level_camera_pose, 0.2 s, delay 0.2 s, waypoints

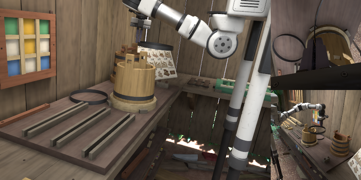R 24 93 1279, -6 100 0, 100 6 -2, 3. Base. Camera 430, 3 29 96, 100 -10 0
R506523570494600500600506498003 B500500500

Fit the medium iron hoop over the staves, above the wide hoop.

R496521555494600500598506483000
